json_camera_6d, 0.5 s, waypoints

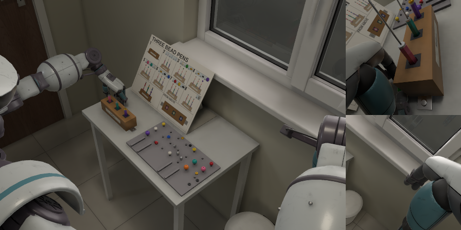R 345 142 810, -1 75 67, 64 -51 58, 119, tips 21 -14 152, 30 130 154, 6 130 155. L -271 -56 1712, 5 76 65, -92 -22 33, 2, tips 24 -42 132, 27 -73 135, 9 -55 80. Base. Camera 1823, 0 -74 -67
{"right": {"position": [0.345, 0.142, 0.810], "rotation": [-0.770, -0.429, 0.473, 0.638, -0.509, 0.577], "gripper": 0.119, "thumb": [0.021, -0.014, 0.152], "index": [0.030, 0.130, 0.154], "middle": [0.006, 0.130, 0.155]}, "left": {"position": [-0.271, -0.056, 1.712], "rotation": [-0.395, 0.610, -0.687, -0.917, -0.221, 0.331], "gripper": 0.002, "thumb": [0.024, -0.042, 0.132], "index": [0.027, -0.073, 0.135], "middle": [0.009, -0.055, 0.080]}, "base": [0.000, 0.000, 0.000]}

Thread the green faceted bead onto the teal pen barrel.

{"right": {"position": [0.345, 0.142, 0.810], "rotation": [-0.770, -0.429, 0.473, 0.638, -0.509, 0.578], "gripper": 0.119, "thumb": [0.021, -0.014, 0.152], "index": [0.030, 0.130, 0.154], "middle": [0.006, 0.130, 0.155]}, "left": {"position": [-0.261, -0.074, 1.711], "rotation": [-0.395, 0.610, -0.687, -0.917, -0.221, 0.331], "gripper": 0.000, "thumb": [0.025, -0.045, 0.132], "index": [0.028, -0.070, 0.134], "middle": [0.009, -0.056, 0.080]}, "base": [0.000, 0.000, 0.000]}
